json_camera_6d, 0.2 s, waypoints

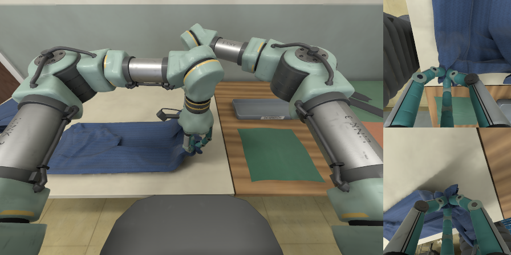R 1 -78 595, -5 71 71, 49 63 -60, 5, tips 0 -7 146, 9 7 146, -11 7 146. L 6 54 464, -5 71 71, -49 -64 60, 3, tips 0 5 147, 10 -6 147, -10 -6 147. Base. Head 0 45. Camera 1286, 0 -70 -71
{"right": {"position": [0.001, -0.078, 0.595], "rotation": [0.870, -0.320, 0.375, 0.491, 0.632, -0.599], "gripper": 0.005, "thumb": [0.000, -0.007, 0.146], "index": [0.009, 0.007, 0.146], "middle": [-0.011, 0.007, 0.146]}, "left": {"position": [0.006, 0.054, 0.464], "rotation": [-0.873, 0.314, -0.374, -0.486, -0.635, 0.600], "gripper": 0.003, "thumb": [0.000, 0.005, 0.147], "index": [0.010, -0.006, 0.147], "middle": [-0.010, -0.006, 0.147]}, "base": [0.000, 0.000, 0.000], "head": [0.000, 0.784]}

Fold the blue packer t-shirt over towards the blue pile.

{"right": {"position": [-0.015, -0.090, 0.582], "rotation": [0.870, -0.321, 0.374, 0.491, 0.631, -0.600], "gripper": 0.027, "thumb": [0.000, 0.018, 0.129], "index": [-0.021, -0.012, 0.121], "middle": [0.020, -0.011, 0.121]}, "left": {"position": [-0.009, 0.042, 0.452], "rotation": [-0.873, 0.317, -0.372, -0.486, -0.633, 0.602], "gripper": 0.030, "thumb": [0.000, -0.019, 0.129], "index": [-0.022, 0.012, 0.120], "middle": [0.022, 0.013, 0.120]}, "base": [0.000, 0.000, 0.000], "head": [-0.003, 0.784]}
